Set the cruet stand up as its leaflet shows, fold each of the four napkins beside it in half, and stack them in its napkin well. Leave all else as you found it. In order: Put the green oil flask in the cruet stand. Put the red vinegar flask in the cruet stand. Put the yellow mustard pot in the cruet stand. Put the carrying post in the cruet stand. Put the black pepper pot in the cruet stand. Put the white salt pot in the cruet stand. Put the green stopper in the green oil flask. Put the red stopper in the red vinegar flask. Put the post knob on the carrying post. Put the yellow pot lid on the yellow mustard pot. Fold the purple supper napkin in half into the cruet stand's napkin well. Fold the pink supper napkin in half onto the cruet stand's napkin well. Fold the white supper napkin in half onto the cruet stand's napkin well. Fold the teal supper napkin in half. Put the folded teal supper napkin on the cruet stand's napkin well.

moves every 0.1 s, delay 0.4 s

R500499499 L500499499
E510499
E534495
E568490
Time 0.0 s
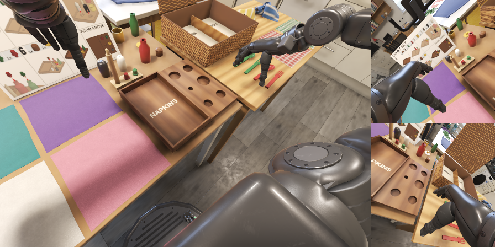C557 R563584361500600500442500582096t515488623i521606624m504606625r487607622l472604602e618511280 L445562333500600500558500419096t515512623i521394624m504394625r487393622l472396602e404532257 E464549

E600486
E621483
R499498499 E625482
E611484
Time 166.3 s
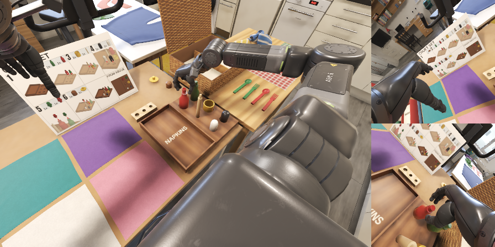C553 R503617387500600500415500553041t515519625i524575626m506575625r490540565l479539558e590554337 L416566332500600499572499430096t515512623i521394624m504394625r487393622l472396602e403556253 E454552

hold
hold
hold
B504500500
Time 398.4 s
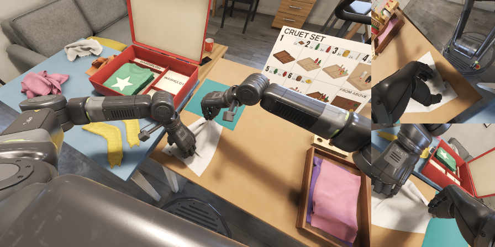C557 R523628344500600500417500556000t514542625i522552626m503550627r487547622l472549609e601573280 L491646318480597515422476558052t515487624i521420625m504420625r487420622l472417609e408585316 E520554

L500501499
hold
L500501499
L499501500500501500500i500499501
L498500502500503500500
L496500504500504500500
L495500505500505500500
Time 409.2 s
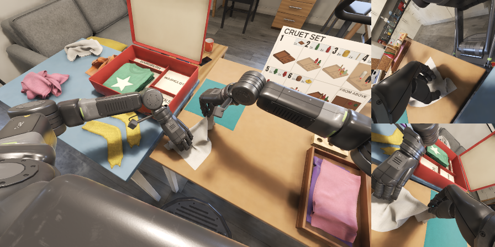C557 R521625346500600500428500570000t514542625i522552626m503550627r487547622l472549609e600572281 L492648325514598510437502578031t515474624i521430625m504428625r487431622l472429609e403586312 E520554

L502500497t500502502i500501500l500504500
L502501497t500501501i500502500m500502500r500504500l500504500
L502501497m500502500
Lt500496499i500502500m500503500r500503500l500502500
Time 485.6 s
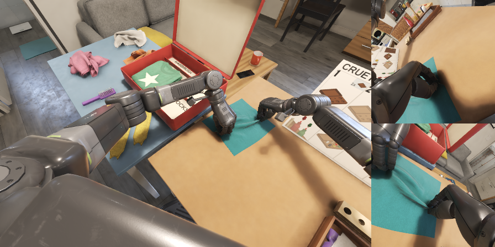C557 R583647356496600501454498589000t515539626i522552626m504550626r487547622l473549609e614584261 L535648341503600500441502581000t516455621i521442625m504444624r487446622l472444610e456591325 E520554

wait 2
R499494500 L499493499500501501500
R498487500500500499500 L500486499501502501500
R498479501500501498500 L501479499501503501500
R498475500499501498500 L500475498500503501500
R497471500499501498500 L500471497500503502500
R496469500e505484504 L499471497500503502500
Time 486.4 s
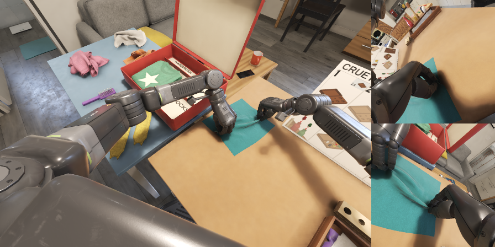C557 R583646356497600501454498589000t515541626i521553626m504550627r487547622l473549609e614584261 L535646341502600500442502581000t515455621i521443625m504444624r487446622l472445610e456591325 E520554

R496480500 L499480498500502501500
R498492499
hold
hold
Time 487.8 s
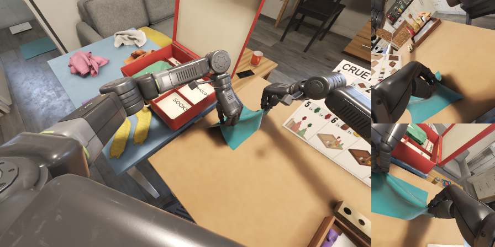C557 R580627357500600500454500589000t515541626i521553626m504550627r487547622l473549609e617575262 L534627338500600500446500584000t515455621i521443625m504445624r487446622l472445610e455583330 E520554

R480476498500493500500 L488476484500496500500
R477480497500491500500 L486480482500494500500
R474482496500490500500 L485483480499494500500
R473485496500490500500e494492511 L485485480499493500500
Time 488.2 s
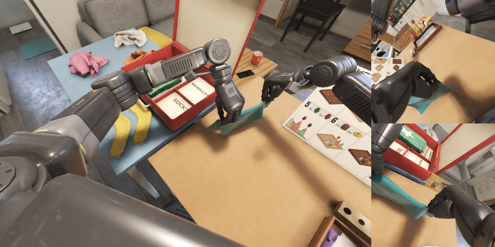C557 R576615357500600500452500588000t515541626i521553626m504550627r487547622l473549609e618570264 L532616334500600500446500584000t515455621i521443625m504445624r487446622l472445610e451580331 E520554

R473487496500489500500 L486487480500492500500e478497499
R473489496500489500500t503524490 L486489480500490500500
R472491495500489500500 L487491479500489500500
R473494495500489500500 L487494480499489500500
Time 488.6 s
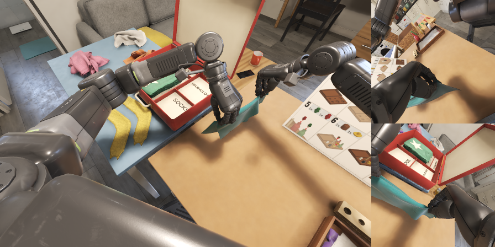C557 R567607356500600500441500581000t515541626i521552626m504550627r487547622l473549609e616567267 L526608327500600500440500580000t515455621i521443625m504445624r487446622l472445610e444579332 E520554

R473495495500488500500 L487495481499489500500r500501500
R473496495500488500500 L488496482500488500500
R473496495500488500500 L489497482500488500500
R472497494500489501500 L489497481500489500500
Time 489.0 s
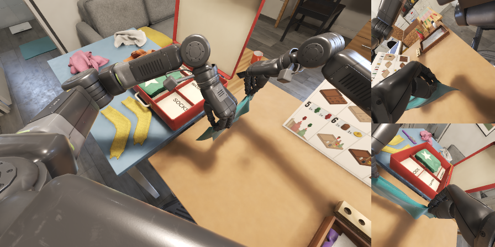C557 R556603354500600500429500570000t514541625i521552626m504550627r487547622l473549609e613565272 L521604319500600501429499570000t515455621i521443625m504445624r487446622l472445610e434578331 E520554

R472498493500489501500 L489498482500489500500
R472500492500489500500 L489498483500489500500
R473499493500489500500 L489499484499489500500i500509497
R476499493500490500500 L491499485500490500500
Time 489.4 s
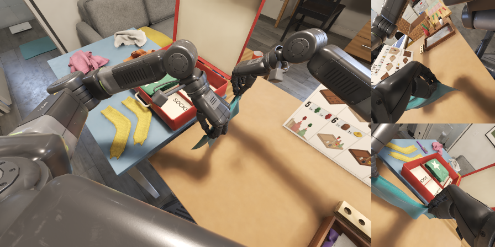C557 R544602353500600500418500557000t514541625i521552626m504550627r487547622l473549609e608565277 L516603311500600500418500557000t515455621i521443625m504445624r487447622l472445610e426578328 E520554

R482499495500492500500 L493499488500492500500
R487500496500494500500 L495499491500495500500i499509497
R493499497 L497499494500497500500
Lt502490496
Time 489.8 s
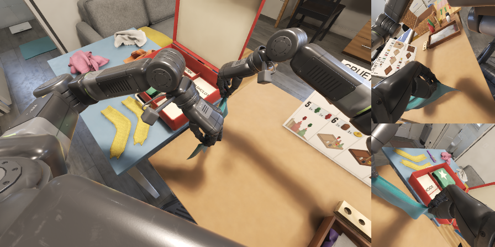C557 R533602350500600500410500543000t514541625i521552626m504550627r487547622l473549609e603566281 L511602305500600500410500543000t515455621i521443625m504445624r487447622l472445610e419578326 E520554

hold
R501499499
Li499510496l500501500
hold
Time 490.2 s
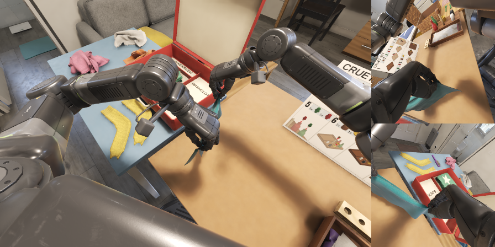C557 R528602349500600499407500537000t514541625i521552626m504550627r487547622l473549609e599567283 L510602302500600500407500537000t515455621i521443625m504445623r487447622l472445610e416578324 E520554

L501500499
R501499498
hold
hold
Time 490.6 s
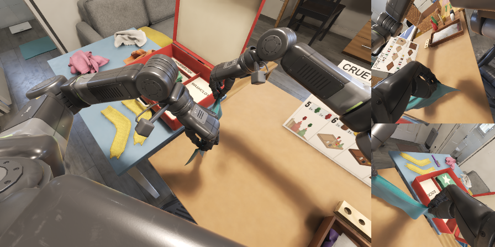C557 R528602349500600500407500537000t514541625i521552626m504550627r487547622l473549609e599567283 L510602302500600500407500537000t515455621i521443625m504445624r487447622l472445610e416578324 E520554

R501499499
hold
hold
hold
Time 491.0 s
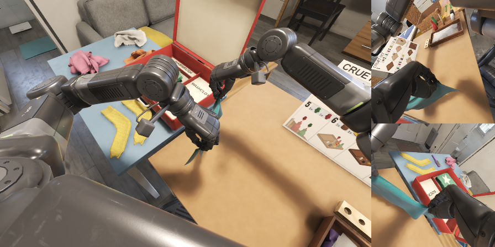C557 R528602349500600500407500537000t514541625i521552626m504550627r487547622l473549609e599567283 L510602302500600500407500537000t515455621i520443625m504445623r487447622l472446609e416578324 E520554

hold
hold
hold
hold
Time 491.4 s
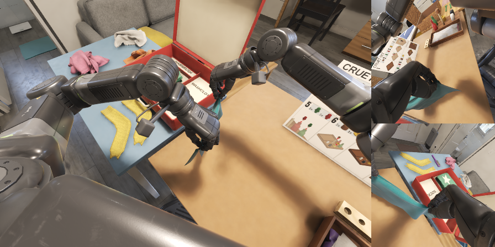C557 R528602349500600499407500537000t514541625i521552626m504550627r487547622l473549609e599567283 L510602302500600500407500537000t515455621i520443625m504445624r487447622l472446609e416578324 E520554

hold
B497497494
B489490482
B480482466
B471475451
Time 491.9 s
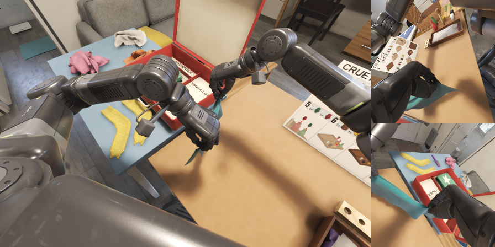C557 R528602349500600499407500537000t514541625i521552626m504550627r487547622l473549609e599567283 L510602302500600500407500537000t515455621i520443625m504445623r487447622l472446609e416578324 E520554

B464469439
L502498496 B459465432
B457463427
B456463426
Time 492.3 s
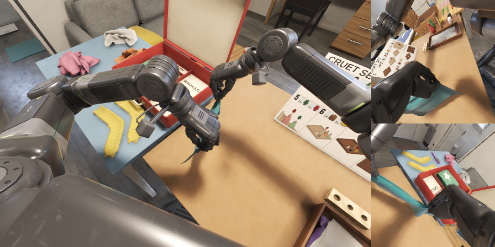C557 R529603348501600499407501537000t514541625i521552626m504550627r487547622l473549609e599567285 L510603301500600500407500537000t515455621i520443625m504445623r487447622l472446609e415578323 E520554

B458465429
B461467434
B467471444
B475478457
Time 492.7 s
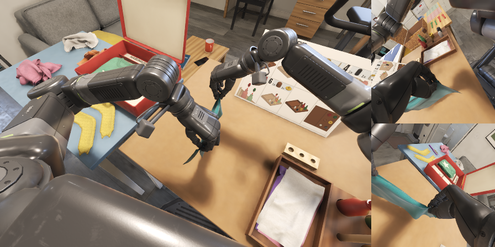C557 R528602348500600500407500537000t514541625i521552626m504550627r487547622l473549609e596567288 L510602301500600500407500537000t515455621i520443625m504445624r487447622l472446609e412578325 E520554

B484486472
B493494487
hold
hold
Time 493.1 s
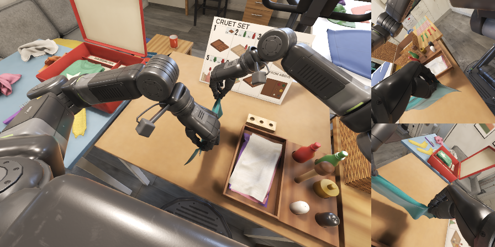C557 R528602349500600500407500537000t515541625i521552626m504550627r487547622l473549609e597567288 L510602302500600500407500537000t515455621i520443625m504445624r487447622l472446609e413578326 E520554

hold
hold
hold
hold
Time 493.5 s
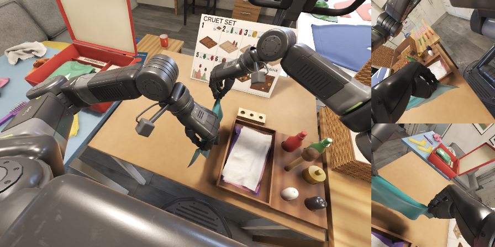C557 R528602349500600500407500537000t515541625i521552626m504550627r487547622l473549609e599567284 L510602302500600500407500537000t515455621i520443625m504445624r487447622l472446609e416578324 E520554

hold
hold
hold
hold
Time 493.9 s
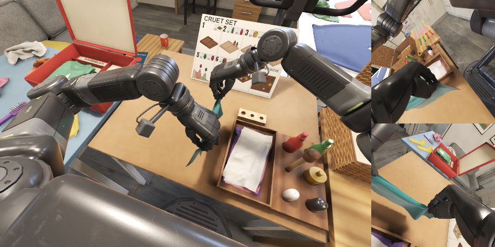C557 R528602349500600500407500537000t515541625i521552626m504550627r487547622l473549609e599567283 L510602302500600500407500537000t515455621i520443625m504445624r487447622l472446609e416578324 E520554

hold
hold
hold
hold
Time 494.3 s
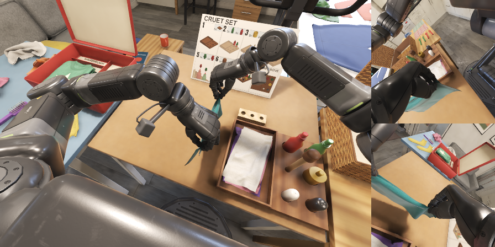C557 R528602349500600499407500537000t515541625i521552626m504550627r487547622l473549609e599567283 L510602302500600500407500537000t515455621i520443625m504445624r487447622l472446609e416578324 E520554

hold
hold
hold
hold
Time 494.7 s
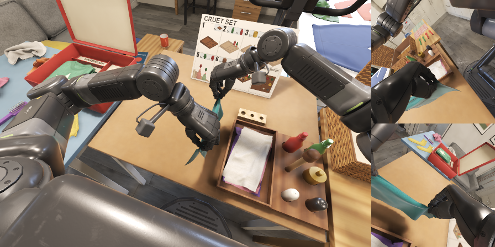C557 R528602349500600500407500537000t515541625i521552626m504550627r487547622l473549609e599567283 L510602302500600500407500537000t515455621i520443625m504445624r487447622l472446609e416578324 E520554

hold
hold
hold
hold
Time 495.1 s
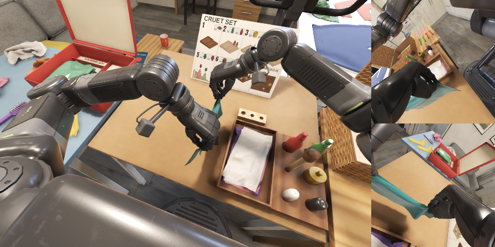C557 R528602349500600500407500537000t515541625i521552626m504550627r487547622l473549609e599567283 L510602302500600500407500537000t515455621i520443625m504445624r487447622l472446609e416578324 E520554

hold
hold
hold
hold
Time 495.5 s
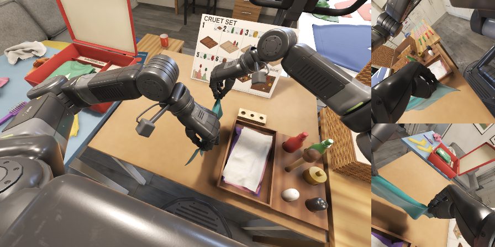C557 R528602349500600500407500537000t515541625i521552626m504550627r487547622l473549609e599567283 L510602302500600500407500537000t515455621i520443625m504445624r487447622l472446609e416578324 E520554

hold
hold
hold
hold
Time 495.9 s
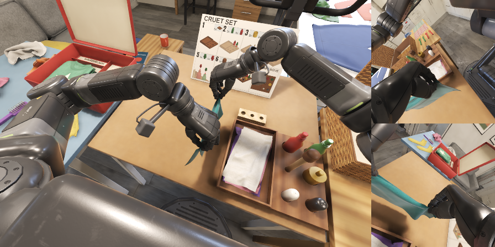C557 R528602349500600500407500537000t515541625i521552626m504550627r487547622l473549609e599567283 L510602302500600500407500537000t515455621i520443625m504445624r487447622l472446609e416578324 E520554

hold
hold
R500503500 L500503499
R500507500 L500508500
